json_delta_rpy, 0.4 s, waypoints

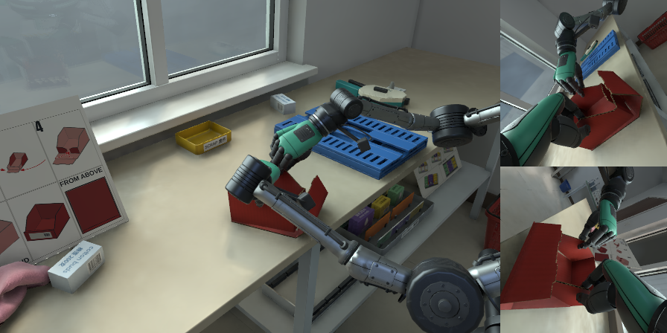R 640 -34 880, 47 -6 -88, 42 89 17, 0, tips 15 39 124, 17 50 125, 6 45 63, -10 42 56, -22 42 51. L 638 89 882, 25 -29 -93, 0 96 -29, 0, tips 15 -41 123, 17 -53 123, 7 -45 63, -10 -43 56, -22 -41 51. Base. Camera 385 792 1410, 32 -80 -51, -93 -37 0

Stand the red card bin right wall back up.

{"right": {"position": {"x": -3.8, "y": -7.6, "z": -3.8}, "rotation": {"roll": 0.0, "pitch": -0.3, "yaw": 4.9}, "thumb": {"thumb_x": 7.0, "thumb_y": 34.9, "thumb_z": -19.0}, "index": {"index_x": 6.7, "index_y": -33.7, "index_z": -20.0}, "middle": {"middle_x": 0.0, "middle_y": 0.0, "middle_z": -0.1}, "ring": {"ring_x": -0.6, "ring_y": -0.4, "ring_z": 0.5}, "little": {"little_x": 0.5, "little_y": -0.3, "little_z": 0.4}}, "left": {"position": {"x": -3.3, "y": -0.5, "z": -2.6}, "rotation": {"roll": 0.1, "pitch": 0.0, "yaw": 0.4}, "thumb": {"thumb_x": 4.9, "thumb_y": -24.0, "thumb_z": -11.0}, "index": {"index_x": 6.8, "index_y": 30.1, "index_z": -19.8}, "middle": {"middle_x": -0.1, "middle_y": 0.1, "middle_z": 0.6}, "ring": {"ring_x": -0.1, "ring_y": -0.2, "ring_z": -0.1}, "little": {"little_x": 0.3, "little_y": 0.0, "little_z": -0.1}}}
